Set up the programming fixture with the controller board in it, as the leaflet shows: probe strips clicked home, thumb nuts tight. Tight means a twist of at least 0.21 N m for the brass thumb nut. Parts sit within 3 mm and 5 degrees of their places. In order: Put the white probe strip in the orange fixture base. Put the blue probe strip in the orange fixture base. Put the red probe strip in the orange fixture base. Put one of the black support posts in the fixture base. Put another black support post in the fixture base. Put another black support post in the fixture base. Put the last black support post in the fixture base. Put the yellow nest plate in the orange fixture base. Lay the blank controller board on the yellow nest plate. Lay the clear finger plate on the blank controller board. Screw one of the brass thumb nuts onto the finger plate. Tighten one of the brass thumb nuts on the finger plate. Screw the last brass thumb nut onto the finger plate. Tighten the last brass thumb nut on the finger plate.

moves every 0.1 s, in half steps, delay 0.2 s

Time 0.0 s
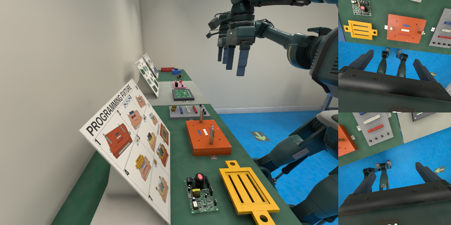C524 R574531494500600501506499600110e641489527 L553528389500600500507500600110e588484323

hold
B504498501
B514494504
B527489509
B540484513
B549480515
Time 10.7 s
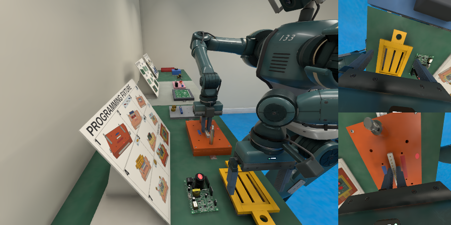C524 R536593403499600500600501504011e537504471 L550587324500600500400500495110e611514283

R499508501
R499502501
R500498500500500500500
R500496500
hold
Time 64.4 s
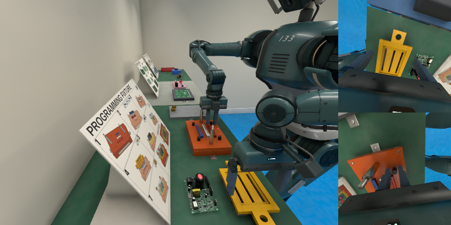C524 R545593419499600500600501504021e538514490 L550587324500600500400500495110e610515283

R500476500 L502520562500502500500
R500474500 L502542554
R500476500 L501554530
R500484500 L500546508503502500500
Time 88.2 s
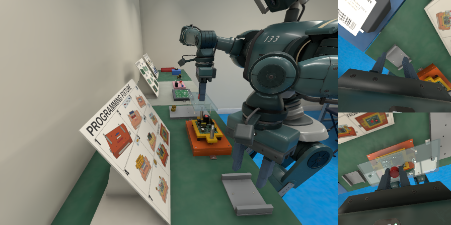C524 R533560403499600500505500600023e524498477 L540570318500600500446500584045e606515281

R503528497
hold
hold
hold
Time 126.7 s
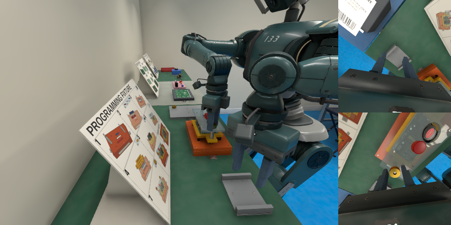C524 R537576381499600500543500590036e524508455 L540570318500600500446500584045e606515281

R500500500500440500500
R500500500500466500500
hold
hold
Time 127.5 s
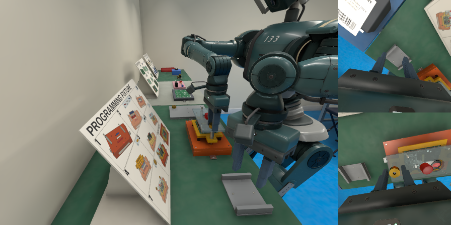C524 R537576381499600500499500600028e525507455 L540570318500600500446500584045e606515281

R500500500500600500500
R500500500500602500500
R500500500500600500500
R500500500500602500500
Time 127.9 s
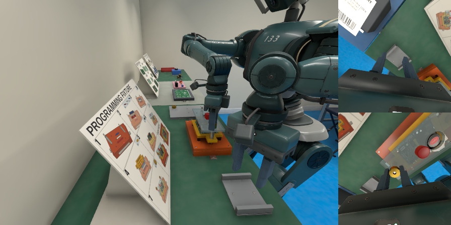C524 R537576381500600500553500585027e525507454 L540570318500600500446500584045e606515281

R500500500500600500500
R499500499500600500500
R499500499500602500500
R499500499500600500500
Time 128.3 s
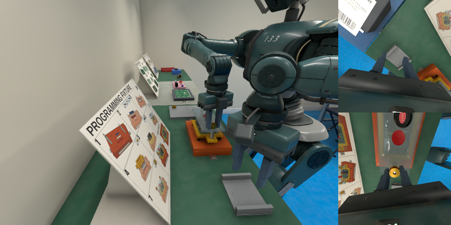C524 R537576381499600500599501516027e525505454 L540570318500600500446500584045e606515281

R499500499500600500500
R499500499500600500500e503486497
R499500499500590500500
R499500499500576500500
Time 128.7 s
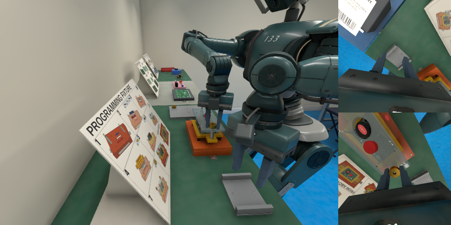C524 R537576381499600500583501445027e525503454 L540570318500600500446500584045e606515281

R499500499500560500500
R499500499499546499500
R499500499499540499500
R499500499500538500500
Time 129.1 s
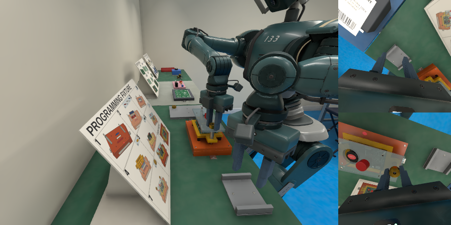C524 R537576381499600500544500410027e526501453 L540570318500600500446500584045e606515281

R499500499500538500500
R500500500500540500500
R500500500500540500500
R500500500500538500500
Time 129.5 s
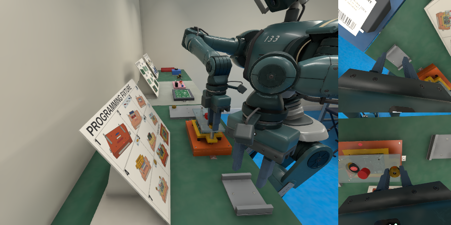C524 R537576381500600500517500401027e526500453 L540570318500600500446500584045e606515281

R500500500500484500500
R500500500500470500500
hold
hold
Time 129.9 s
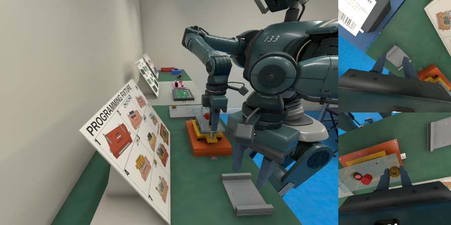C524 R537576381500600500511500401027e526500453 L540570318500600500446500584045e606515281

hold
R500500500500510500500
R500500500500522500500
R500500500500528500500
R500500500500528500500
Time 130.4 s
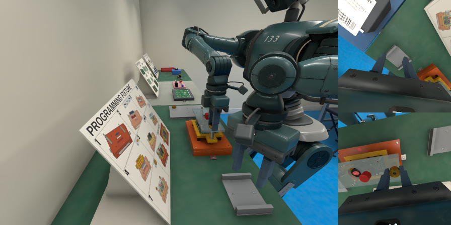C524 R537576381500600500510500400026e526500453 L540570318500600500446500584045e606515281

R500500500500518500500
hold
R500500500500504500500
hold
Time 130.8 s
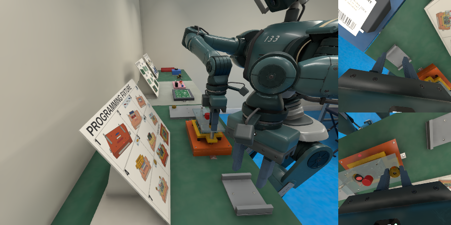C524 R537576381500600500494500400026e526500453 L540570318500600500446500584045e606515281

R500500500500504500510
hold
hold
R500500500500500500500
R500496500
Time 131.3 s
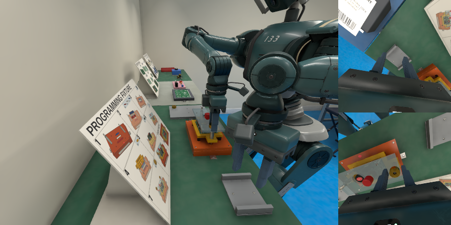C524 R537576381500600500492500400036e526500453 L540570318500600500446500584045e606515281

R500478500
R499458504500498500500
R494452523500486500500
R486458546500472500504
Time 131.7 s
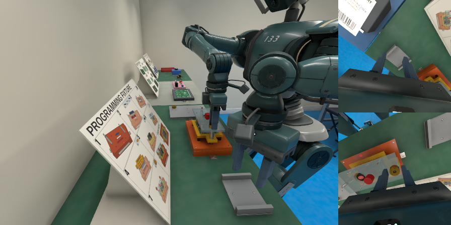C524 R537571381500600500493500400036e526497454 L540570318500600500446500584045e606515281

R478468572500458500500
R472478591500448500500
R470486599500446500500
R470492599500446500500
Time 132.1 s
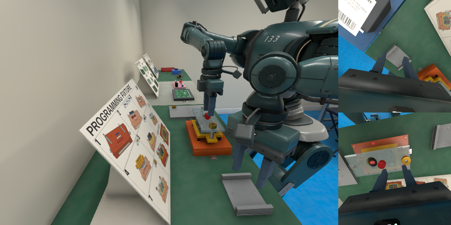C524 R533564393499600500517500401040e525494464 L540570318500600500446500584045e606515281

R471496600501446499500
R470496601501444499500
R470498601500444500500
R471498600500444500500
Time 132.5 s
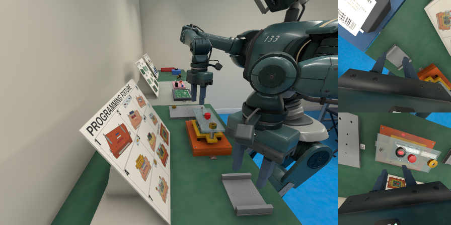C524 R526562415500600500554500416040e526495487 L540570318500600500446500584045e606515281

R471500600500444500500e540508587
R470502599500446500500
R469504600500446500500
R469508600503444500500
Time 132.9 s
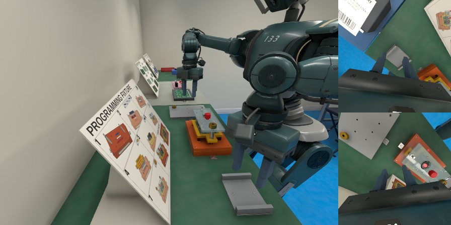C524 R519562439500600499586499450040e535499513 L540570318500600500446500584045e606515281

R469512597501444501500
R469518597500444500500
R470524596500446500500
R470532593501446501500e547518543
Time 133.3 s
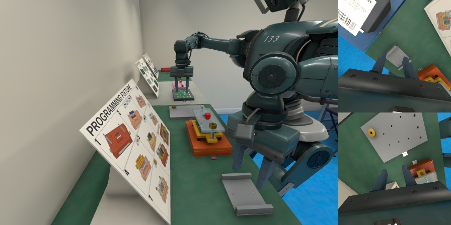C524 R512565461500600500599499489040e546504528 L540570318500600500446500584045e606515281

R472544586501444501500e539514532
R475558577501444501500
R478574563501446501500
R484584546501448501500
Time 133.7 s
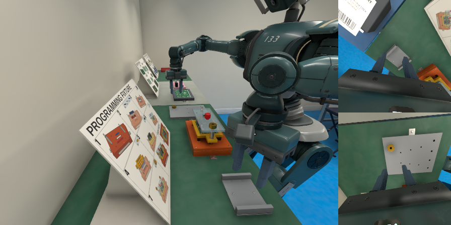C524 R506575480500600500596500529040e555508536 L540570318500600500446500584045e606515281

R491574525500460500500
R496554510500474500500
R499530501
R500510500500496503500
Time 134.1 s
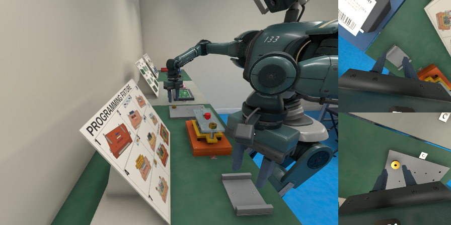C524 R503590487501600501582499557040e556514537 L540570318500600500446500584045e606515281

hold
R501500499500500500500
R500500500500498500500
R500504500500488500500
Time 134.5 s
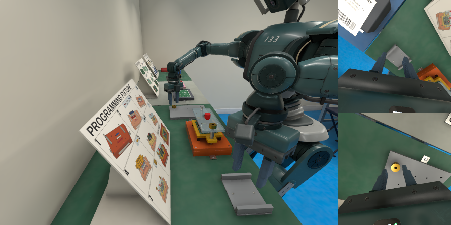C524 R503592487500600501581500558040e556515537 L540570318500600500446500584045e606515281

R501510501500476500500
R501514501500470500500
R501516499500468500500
R501514499500470500500
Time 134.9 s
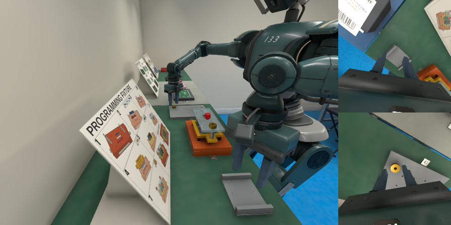C524 R504594488500600501571499570040e556515537 L540570318500600500446500584045e606515281

R500514500500472500500
R500518500500482500500
R500520500
R500512500
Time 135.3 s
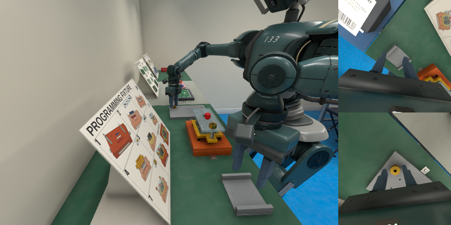C524 R504596488500600501557499582040e555516537 L540570318500600500446500584045e606515281

hold
hold
R500500500500500500460
hold
hold
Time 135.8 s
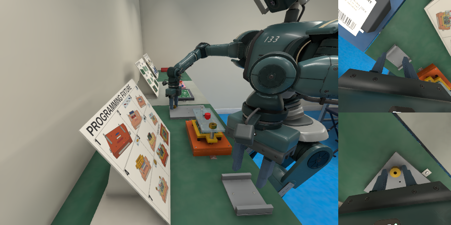C524 R504599487500600501557499582040e555517536 L540570318500600500446500584045e606515281

hold
hold
hold
R504476493500484500500e503486503
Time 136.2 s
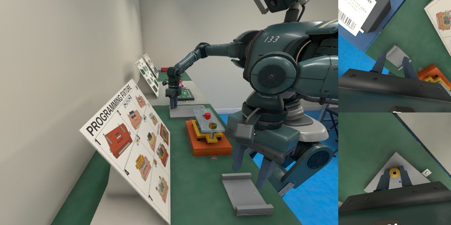C524 R504599487500600501556499583027e555517536 L540570318500600500446500584045e606515281

R512450480500466500500e503476506
R522436454500444503500e497474497
R535436430500426500500e486478491
R542444417500420500500e472478477
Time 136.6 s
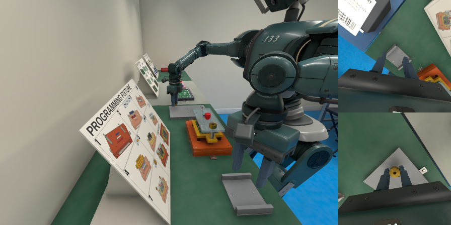C524 R506590482499600501535500594027e555513536 L540570318500600500446500584045e606515281

R544454413500418500500
R545460409500416500500
R547460407500418500500
R547466407499420499500
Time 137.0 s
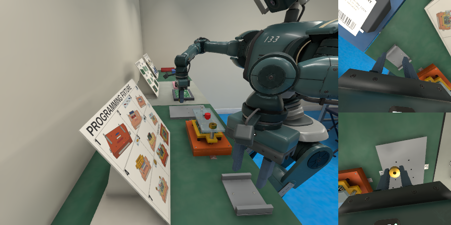C524 R516579463498600500473499596027e548509531 L540570318500600500446500584045e606515281

R547468405501418499500e443476435
R547470405501418499500e443474427
R545472406500418500500e448480420
R545478412499424499500e455486419
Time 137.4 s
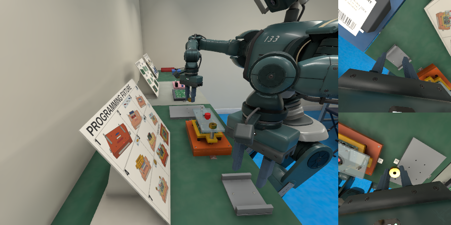C524 R526572443499600500423499563027e536504516 L540570318500600500446500584045e606515281

R540486420499432499500e462492420
R525504448500454500500e475500446
R512518475500476500500
R503516492
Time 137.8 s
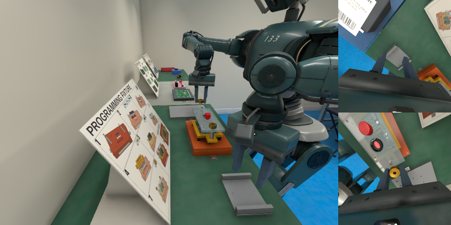C524 R534569427500600500402500522027e529502503 L540570318500600500446500584045e606515281

R500504497497498500500
hold
R500500500500500500500
hold
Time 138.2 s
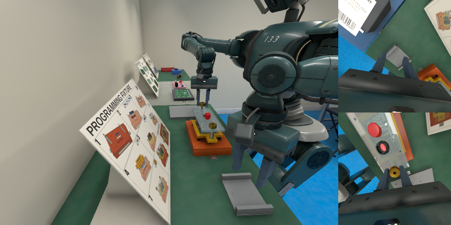C524 R535571425499600499401500515027e528503499 L540570318500600500446500584045e606515281

R499502501
R500506503
R500508500
R500510500
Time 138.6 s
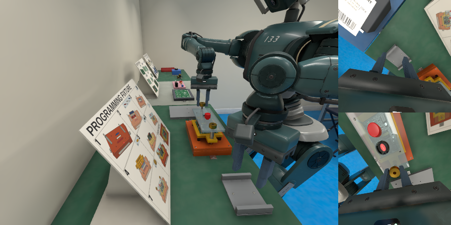C524 R535572425500600500401500515027e527504499 L540570318500600500446500584045e606515281

R500510500
R500508500
R500506500
R500506500
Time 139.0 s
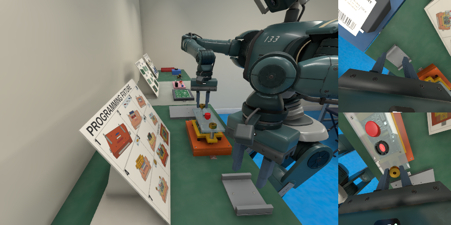C524 R535574425500600500401500515027e527505499 L540570318500600500446500584045e606515281

hold
hold
R500500500500514500500
R500500500500536500500
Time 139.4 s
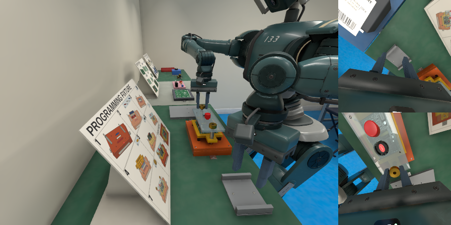C524 R535574425499600500401499515027e527505499 L540570318500600500446500584045e606515281

R500500500500568500500
R500500500500594500500
R500500500500606500500
R500500500500608500500e500494500
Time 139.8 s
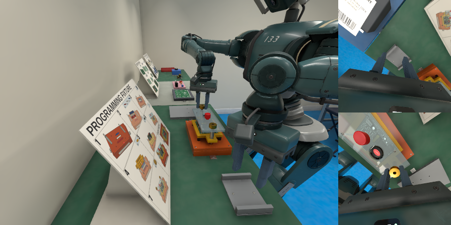C524 R535574425499600500419499558027e527506499 L540570318500600500446500584045e606515281

R501500499499610499500
R501500499499608499500
R501500499499612499500
R501500499499610499500e501494501
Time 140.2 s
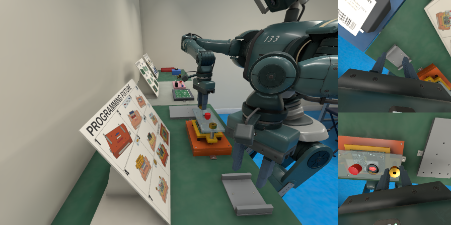C524 R535575425499600500487500599027e527505499 L540570318500600500446500584045e606515281

R501500499499610499500
R501500499499610499500
R501500499499608499500
R501500499499612499500
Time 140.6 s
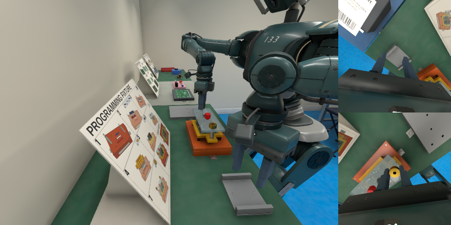C524 R535575425499600500563501578027e527504499 L540570318500600500446500584045e606516281

R501500499499612499500
R500500497499610499500e500494497
R500500497500610500500
R500500497500610500500
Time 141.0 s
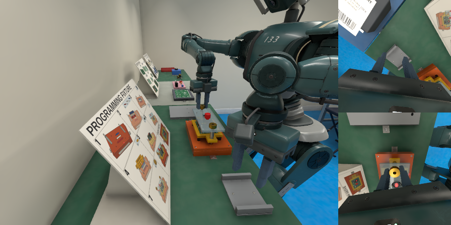C524 R535575425499600500600501506027e527504499 L540570318500600500446500584045e606515281

R500500497499610499500
R500500497499610499500
R500500497499610499500
R500500497499610499500e501492499
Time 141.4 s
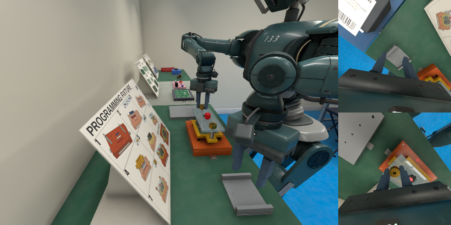C524 R535575425499600500572501431027e527504499 L540570318500600500446500584045e606515281

R500500497499610499500
R499500499500610500500
R499500499500610500500
R499500499499610499500
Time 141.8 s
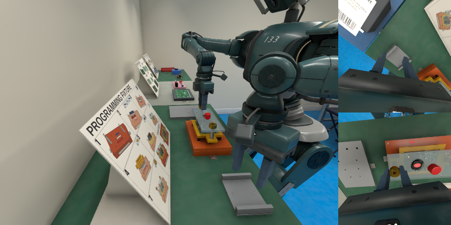C524 R535575425499600500498500400027e527503499 L540570318500600500446500584045e606515281

R499500499499612499500
R499500499500606500500
R500500500500586500500
R500500500500560500510
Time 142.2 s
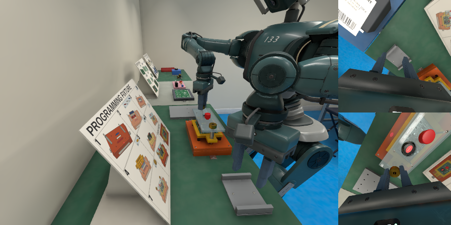C524 R535575425499600500426500432027e527504499 L540570318500600500446500584045e606515281

R500500500500512500509
R500500500500464500500e500494500
R500500500500426500500
R500500500500402500500
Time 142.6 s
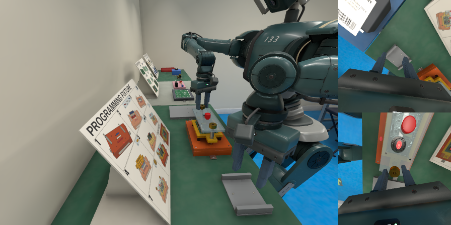C524 R535575425499600500418499442036e527503499 L540570318500600500446500584045e606515281

R500500500500392500500
R500500500500388500500e500496500
R500500500499390501500
R500500500499390501500
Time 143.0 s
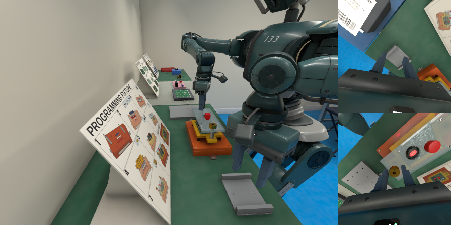C524 R535575425500600500472500404036e527504499 L540570318500600500446500584045e606515281

R500500500500390500500
R500500500501390501500
R500500500499390501500e501496501
R500500500500392500500
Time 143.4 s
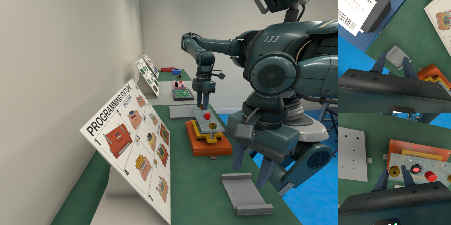C524 R535575425500600500552500414036e527504499 L540570318500600500446500584045e606515281

R500500500500390500500
R500500500500390500500
R501500501500390500500
R500500500499390501500e501496501
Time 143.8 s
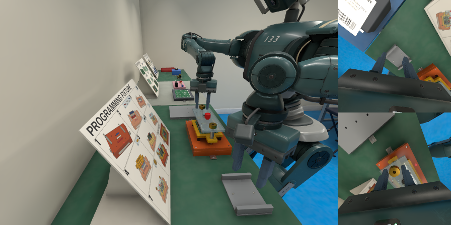C524 R535575425500600500599500490036e527505499 L540570318500600500446500584045e606515281

R500500500499390501500
R500500500500390500500
R500500500500390500500
R500500500500390500500
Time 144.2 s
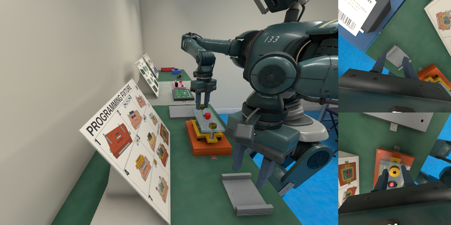C524 R535575425499600500575501566036e527505499 L540570318500600500446500584045e606515281

R500500500501390501500e499496499
R500500500501392501500
R500500500500390500500
R500500500500390500500
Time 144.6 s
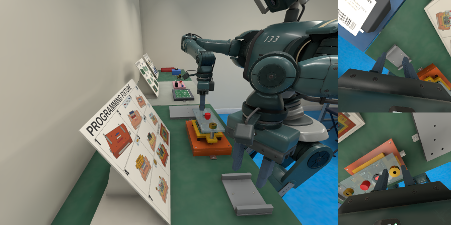C524 R535575425499600500503500600036e527505499 L540570318500600500446500584045e606515281

R497500500500390500500e500498500
R500500500500390500500
R500500500500388500500
R500500500500394500500
